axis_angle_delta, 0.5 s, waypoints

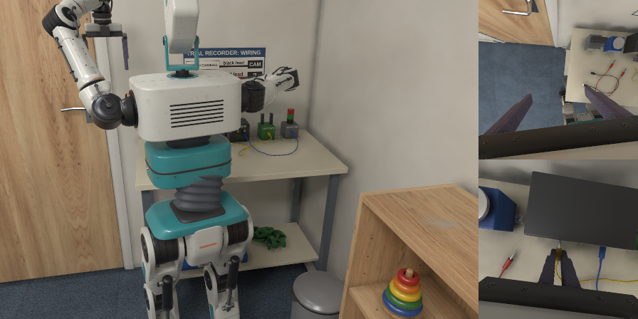R 502 -342 47, 17 -4 -98, -22 -97 0, 12. L 483 175 421, 0 0 -100, 0 -100 0, 128. Base. Camera -1088 358 701, 82 -40 -41, -43 -90 2

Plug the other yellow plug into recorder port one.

right position: 3.0 -0.7 0.0; rotation: -0.37 -0.59 -0.72 0.2; gripper: 0.0
left position: 0.0 0.0 0.0
base: 0.0 0.0 0.0
